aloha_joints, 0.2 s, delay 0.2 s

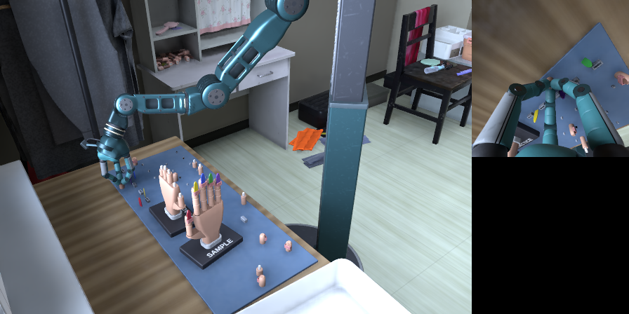R joints -28 38 60 22 -64 144, 558 297 40, 0 0 -100, -50 -87 0, 4, tips 0 -10 153, 8 5 153, -10 6 152. Torso joints 683. Base. Camera -41 1267 783, 19 -82 -53, -98 -20 -4
[-0.490, 0.661, 1.048, 0.389, -1.120, 2.515, 0.02, 0.000, -0.010, 0.153, 0.008, 0.005, 0.153, -0.010, 0.006, 0.152, 0.683, 0.000, 0.000, 0.000]

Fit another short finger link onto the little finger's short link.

[-0.490, 0.661, 1.065, 0.386, -1.136, 2.522, 0.00, 0.000, -0.001, 0.148, -0.003, -0.002, 0.147, 0.000, -0.001, 0.146, 0.683, 0.000, 0.000, 0.000]
